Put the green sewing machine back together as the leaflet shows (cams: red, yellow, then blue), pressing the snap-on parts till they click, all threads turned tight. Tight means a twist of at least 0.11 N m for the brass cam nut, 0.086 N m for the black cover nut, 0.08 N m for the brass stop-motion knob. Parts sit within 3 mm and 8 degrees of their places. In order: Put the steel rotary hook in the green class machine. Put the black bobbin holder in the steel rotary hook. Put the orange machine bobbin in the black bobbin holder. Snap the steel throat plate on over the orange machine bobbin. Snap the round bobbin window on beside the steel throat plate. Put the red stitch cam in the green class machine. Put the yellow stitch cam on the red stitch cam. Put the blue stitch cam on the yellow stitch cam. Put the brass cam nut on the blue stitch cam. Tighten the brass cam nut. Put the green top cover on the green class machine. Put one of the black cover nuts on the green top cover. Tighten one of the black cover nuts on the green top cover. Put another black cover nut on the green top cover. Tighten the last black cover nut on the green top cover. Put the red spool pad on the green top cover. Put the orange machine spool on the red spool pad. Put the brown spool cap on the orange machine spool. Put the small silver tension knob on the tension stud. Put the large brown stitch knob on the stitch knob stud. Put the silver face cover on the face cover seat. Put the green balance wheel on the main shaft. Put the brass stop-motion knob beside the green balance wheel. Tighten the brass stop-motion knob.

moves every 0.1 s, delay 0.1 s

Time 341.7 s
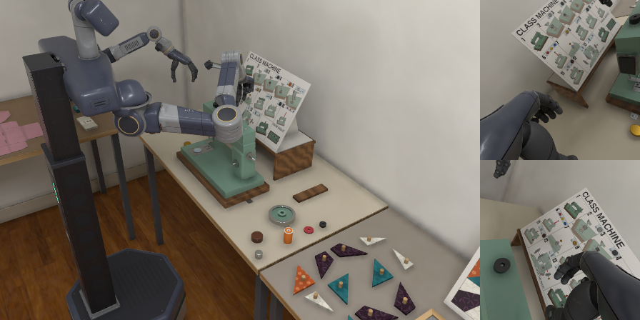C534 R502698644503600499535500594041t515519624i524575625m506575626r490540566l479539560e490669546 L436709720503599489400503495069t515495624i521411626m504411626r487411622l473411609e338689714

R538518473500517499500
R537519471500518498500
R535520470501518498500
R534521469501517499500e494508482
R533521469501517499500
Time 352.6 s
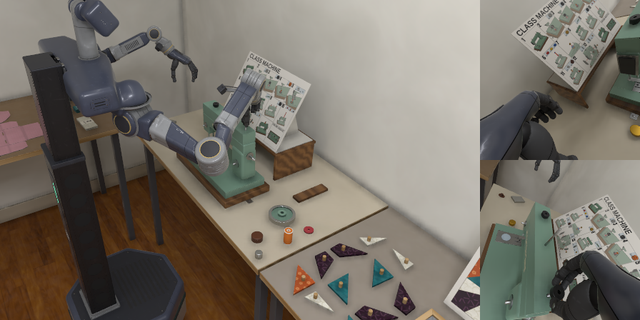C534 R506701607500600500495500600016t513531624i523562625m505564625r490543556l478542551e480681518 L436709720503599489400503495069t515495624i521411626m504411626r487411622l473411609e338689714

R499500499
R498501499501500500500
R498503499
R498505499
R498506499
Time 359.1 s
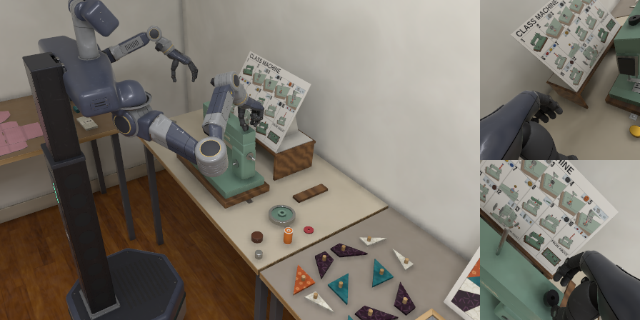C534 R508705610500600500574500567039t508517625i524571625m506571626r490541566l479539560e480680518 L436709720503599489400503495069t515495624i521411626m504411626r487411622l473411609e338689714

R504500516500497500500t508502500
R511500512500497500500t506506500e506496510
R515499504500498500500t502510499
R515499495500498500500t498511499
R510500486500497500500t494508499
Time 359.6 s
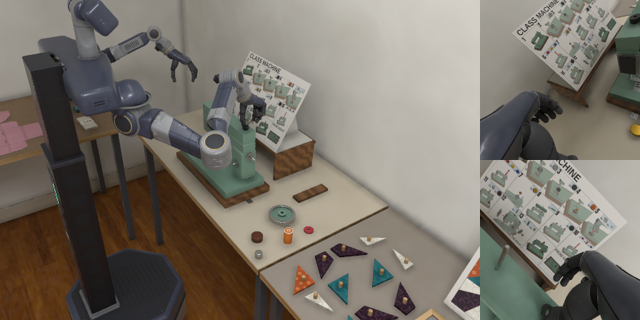C534 R511705615500600500571501570036t523520625i524571625m506571626r490541566l479539560e483679523 L436709721503599489400503495069t515495624i521411626m504411626r487411622l473411609e338689714

R503500481500497499500t492504500
R494500482500497499500t492498501
R486501486500497500500t494493501
R482501493500497501500t498489502
R482501502500497501500t501488502
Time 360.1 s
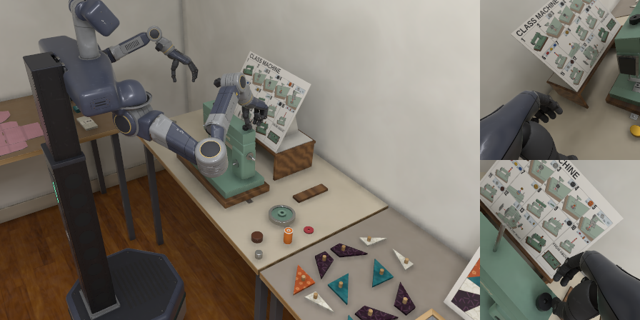C534 R511705608501600499568500574025t509530623i524571625m506571626r490541566l479539560e479681517 L436709720503599489400503495069t515495624i521411626m504411626r487411622l473411609e338689714

R486500511500497500500t505491502e504498505
R493499516500497500500t507496501e507496510
R501499517500497500500t509501500e508497512
R509500514501498500500t507507500e507498512
R513500507501498500500t506513499
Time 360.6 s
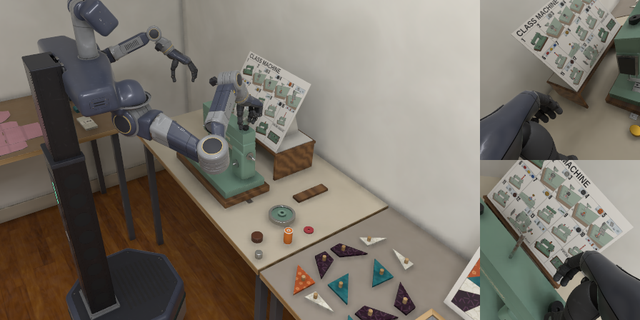C534 R508705614500600499563501577047t516509625i524571625m506571626r490541566l479539560e481681520 L436709720503599489400503495069t515495624i521411626m504411626r487411622l473411609e338688714

R515499499500497499500t500517499
R512499490500497499500t496515498
R507499483501498499500t490514498
R501500480500498499500
R497500482500497499500t483508499
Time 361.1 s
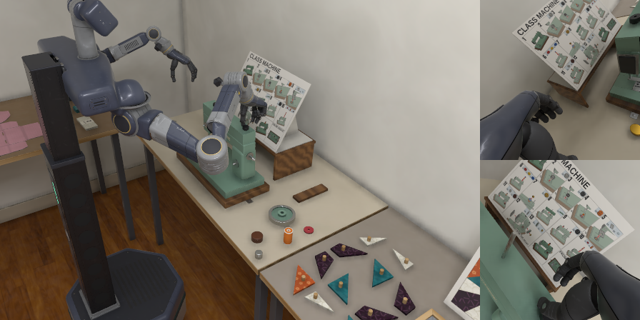C534 R510705613500600500560500580031t532525623i524571625m506571626r490541566l479539560e481682520 L435709721504599489400503495069t515495624i521411626m504411626r487411622l473411609e338689714

R493500486499497500500t480502500
R491500493499497500500t478496501
R492500500499497499500t477490502
R497500506500497500500t477486502
R504500509500497500500t479484501e507494511
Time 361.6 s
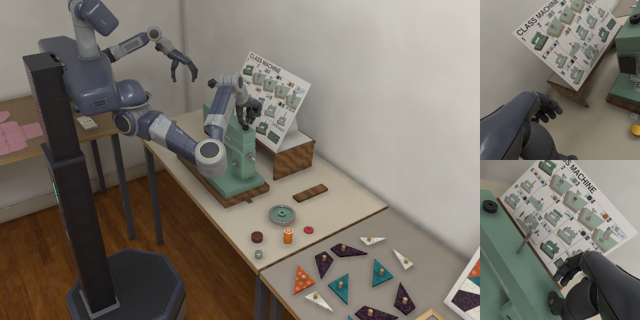C534 R505705613500600500555500583022t517534622i524571625m506571626r490541566l479539560e480683519 L436709721503599489400503495069t515495624i521411626m504411626r487411622l473411609e338689714

R511501508500497500500t482485500
R516501503499497499500t484489499
R519501495499497499500t484494499
R519501486500497499500
R515501480500497499500t479502498
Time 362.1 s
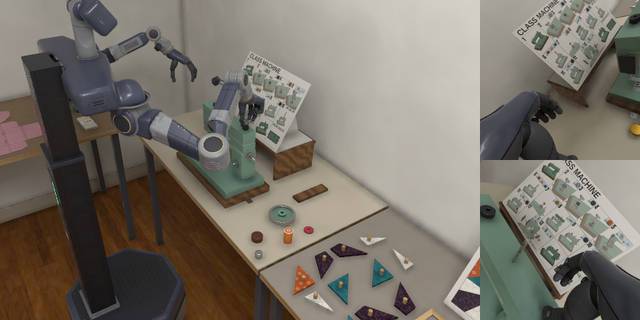C534 R509705617499600500552501586040t521516625i524571625m506571626r490541566l479539560e482682522 L435709721504599489400503495069t515495624i521411626m504411626r487411622l473411609e338689714

R508502476500497498500t475503498
R503503476499497498500t472501498
R498503480499496499500t470495498
R496503484t468489498
R500502487499498499500t468484498
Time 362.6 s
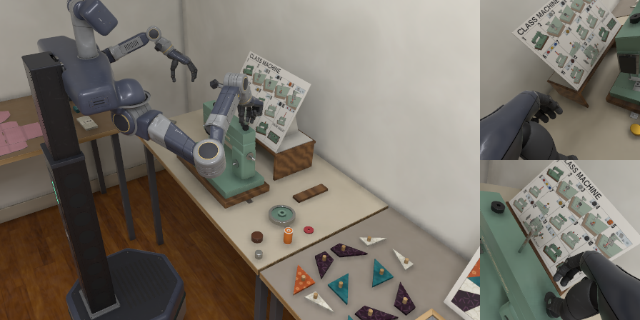C534 R506705612499600501547500588021t523535623i524571625m506571626r490541566l479539560e479684518 L436709721503599489400503495069t515495624i521411626m504411626r487411622l473411609e338688714

Rt469480498
Rt472487496
R501501499t502500500
R496499504t518505503
R491498509500498500500t520507504
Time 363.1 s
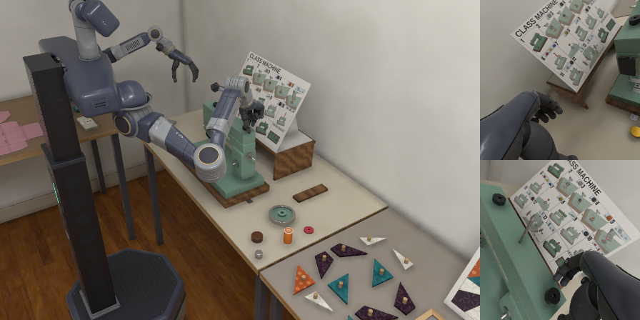C534 R508706609500600500547500588040t497516622i524571625m506571626r490541566l479539560e478685516 L437709720503599489400503496069t515495624i521411626m504411626r487411622l473411609e339689714

R492499512500497500500t514506502e506495508
R499499515500497500500t510507501
R507500514500498499500t507511499
R513500510500498499500t502513499
R516500502500497500500t498513498
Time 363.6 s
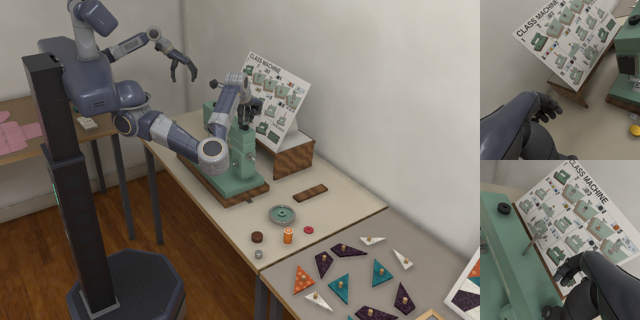C534 R507705616500600499542501591036t522520625i524571625m506571626r490541566l479539560e482683522 L436709720503599489400503495069t515495624i521411626m504411626r487411622l473411609e338689714

R514499492501497500500t494509498
R508500484501497500500t494502499
R502500478500497499500t496499500
R494500477500498499500t497495501
R482500483500498500500t499492502e490503485
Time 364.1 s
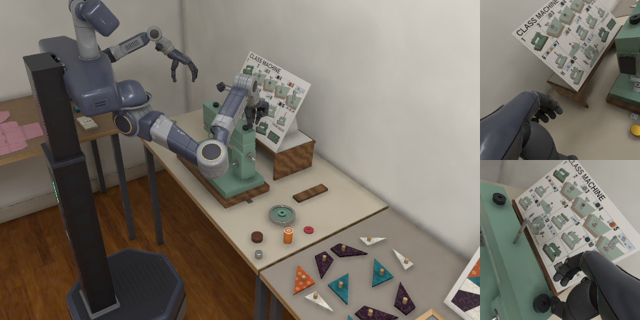C534 R512705610500600499538500593025t514531623i524571625m506571626r490541566l479539560e480684519 L436709720503599489400503495069t515495624i521411626m504411626r487411622l473411609e338689714

R479499492500498500500t500492502
R488500499t501494501
R498500502t502497501
R501500501t502499500
hold
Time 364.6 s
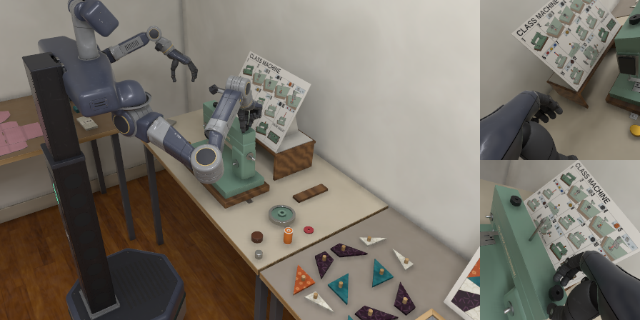C534 R506705607500600500536500593034t514522625i524571625m506571626r490541566l479539560e477686515 L436709720503599489400503495069t515495624i521411626m504411626r487411622l473411609e338689714

Rt500504500i500497500m500497500
Rt500513500i500489500m500488500
Ri500488500m500487500
Rt501507498i499496499m500496498
Rt502515494i499496497m500496496r500500497l500500498
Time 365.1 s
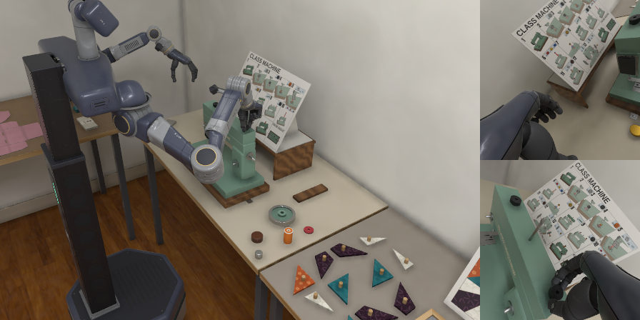C534 R506705607500600500536500593018t515529625i524562626m506562626r490541566l479539560e477686515 L436709720503599489400503495069t515495624i521411626m504411626r487411622l473411609e338689714

Rt503526489i498491495m499491494l501500497
R499499500500501500500t503529488i498488496m499489495
R499499501500516500500t503529488i498487496m499489495r500500497l501501497e501499501
R500499501500536500500t503528489m500488495
R500499501501547500500r500500497l500500498
